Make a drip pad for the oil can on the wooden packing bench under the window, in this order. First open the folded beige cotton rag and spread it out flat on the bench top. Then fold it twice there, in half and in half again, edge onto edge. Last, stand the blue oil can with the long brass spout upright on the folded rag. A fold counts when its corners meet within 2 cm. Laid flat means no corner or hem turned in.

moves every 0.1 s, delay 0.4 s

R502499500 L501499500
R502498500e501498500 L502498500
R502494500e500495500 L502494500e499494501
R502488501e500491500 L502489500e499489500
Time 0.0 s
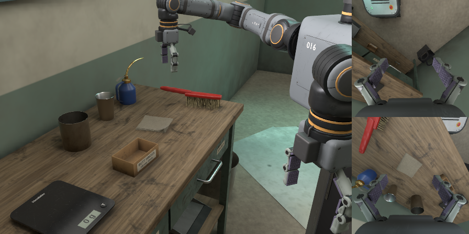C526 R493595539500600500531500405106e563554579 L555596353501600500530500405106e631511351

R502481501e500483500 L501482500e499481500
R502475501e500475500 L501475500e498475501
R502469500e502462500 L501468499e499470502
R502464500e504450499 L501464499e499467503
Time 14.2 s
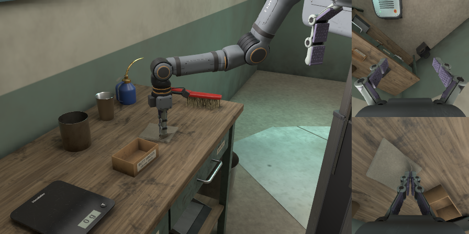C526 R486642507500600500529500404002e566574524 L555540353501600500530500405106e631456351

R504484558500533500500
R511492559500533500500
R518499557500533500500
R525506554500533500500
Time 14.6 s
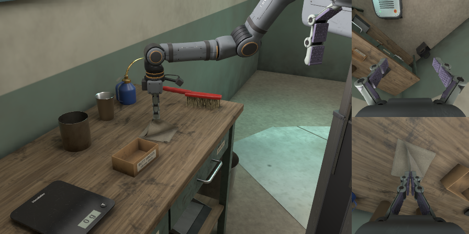C526 R481633521500600500495500400002e561569533 L555540353501600500530500405106e632456351

R531512550500532500500
R536519544500532500500
R540524537500532500500
R543529529500533500500
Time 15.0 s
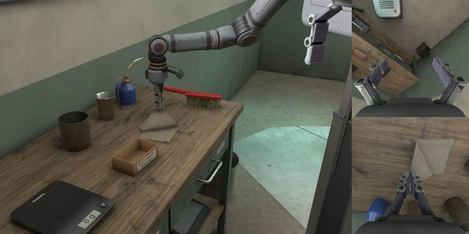C526 R484631538500600500462500408002e563564547 L555540353501600500530500405106e632456351

R544531521500532500510
R541530513500529500509
R536526507500524500517
R525518503500517500500
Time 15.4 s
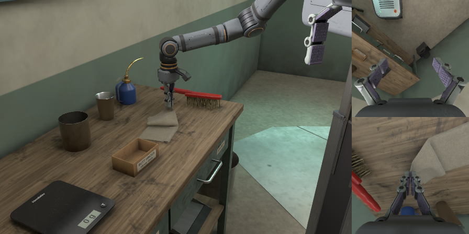C526 R494637551500600500433500425002e571558559 L555540353501600500530500405106e631456351

R516510501500510500500
R508502500500505500500
R504497500
R500490500500497500500
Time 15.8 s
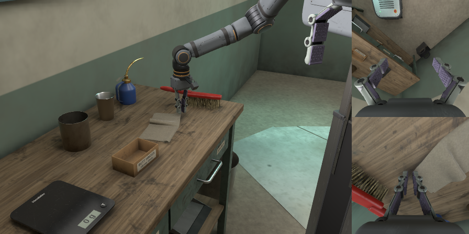C526 R506646556500600500414500448014e579556564 L555540353501600500530500405106e631456351

R496484501500490500500
R490481502500478500500
R484481502500467500497
R479485503500456500500
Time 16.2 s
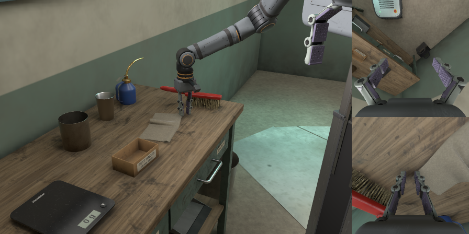C526 R509648556500600500411500454021e582555564 L555540353501600500530500405106e631455351

R475489504500450500500
R473493504500446500500
R472496504500445500500
R471498504500444500500
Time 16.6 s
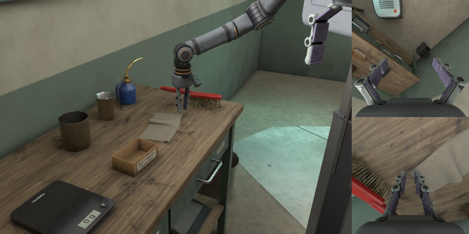C526 R506642556500600500424500435020e580553566 L555540353501600500530500405106e631455351

R472499504500444500500
R472500504501445501500
R474501503501448501500
R479501502501457501500
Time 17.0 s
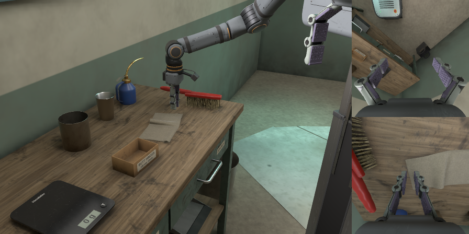C526 R497641558500600500469500405018e574555563 L555540353501600500530500405106e631455351

R484501502500467501500
R491500501500480500500
hold
hold
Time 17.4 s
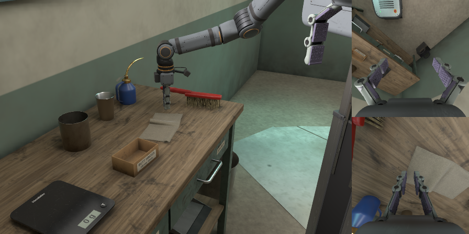C526 R489641559500600500524500403018e567558556 L555540353501600500530500405106e631456351

hold
hold
hold
R499502499500497501500
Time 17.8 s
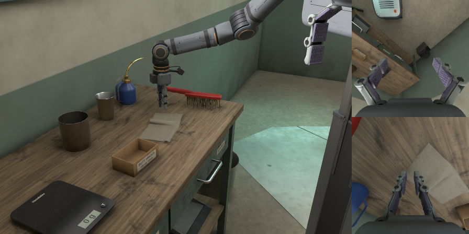C526 R485641559501600500545500411018e562559553 L555540353501600500530500405106e631456351

R496505497500493501503
R492510495500488501500
R489514494500485501503
R488515494500485501500
R490515494501488500500
R495512497
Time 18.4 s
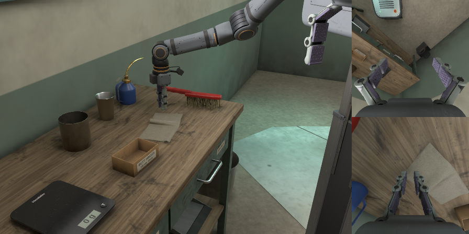C526 R485642559500600500547500412018e562559552 L555540353501600500530500405106e631456351

R501508500501499500500
R506504504500505501500
R510501506500510501500
R511501507500511500500
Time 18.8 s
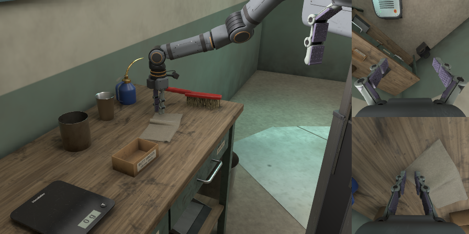C526 R481647558500600500560500420022e557560546 L555540353501600500530500405106e631456351

R510501507500509500500
R507501505500506500500
R505501503
hold
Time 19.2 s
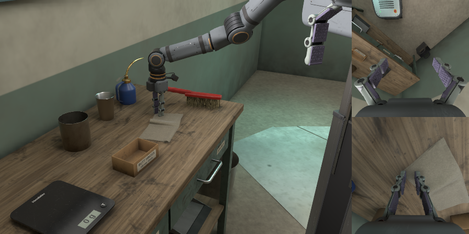C526 R481648557499600500560501420022e557561546 L555540353501600500530500405106e631456351

hold
hold
R503501501500501499490
R504501501500501499490
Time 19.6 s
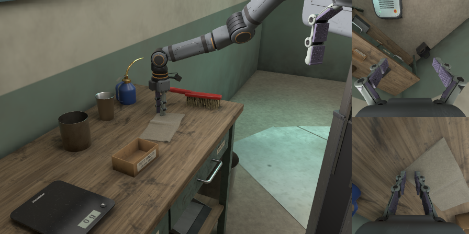C526 R483648559499600501552501415022e559561547 L555540353501600500530500405106e631456351

R504501501500501499490
R503501501500500500490
R502501501499500500494
R502501500499500500495
hold
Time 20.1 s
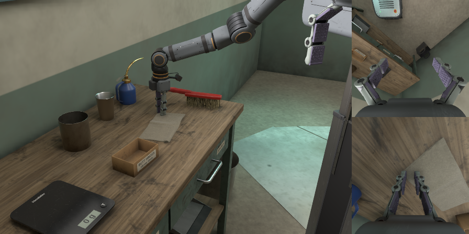C526 R484648559499600501552501414020e559561548 L555540353501600500530500405106e631456351

hold
hold
hold
R502498497500499500500
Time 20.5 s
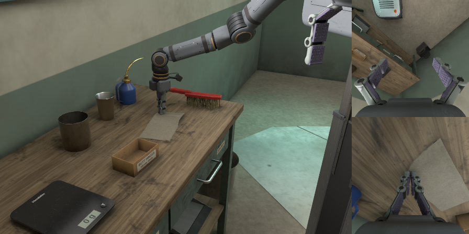C526 R484649560499600500552500414002e559561548 L555540353501600500530500405106e631456351

R502496494500497500500
R501492490500494500500
R501489487500491499500
R501488487500491499500
R501489489500492499500
R501493493500495500500
hold
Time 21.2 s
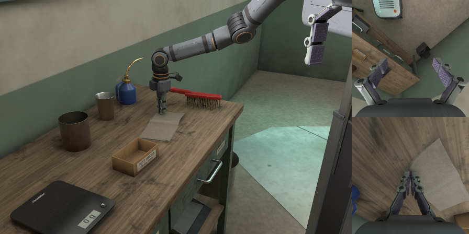C526 R484648558499600500554500416002e560561548 L555540353501600500530500405106e631456351

R501498499
hold
hold
hold
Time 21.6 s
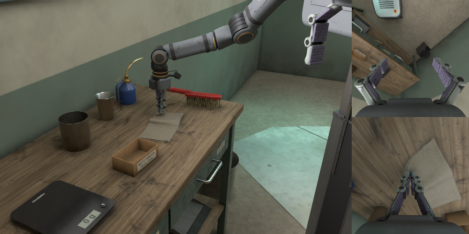C526 R484645555500600500560500420002e561561548 L555540353501600500530500405106e631456351

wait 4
R502496500500499500500
R504492499500497500500
R505488500500495500500
R507484500500494500500
R506484500499494500500
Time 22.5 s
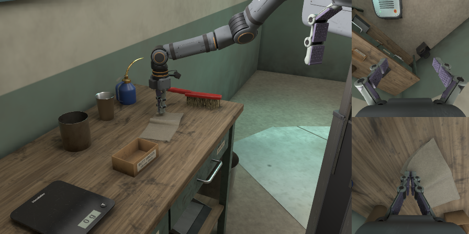C526 R484645555500600500562500421002e561561548 L555540353501600500530500405106e631456351

R506486499499494500500
hold
R503495500
hold
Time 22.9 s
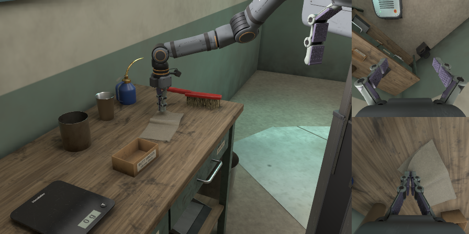C526 R485643554500600500564500423002e563561551 L555540353501600500530500405106e631456351

hold
hold
R502498486500494500500
R505496471501485500500
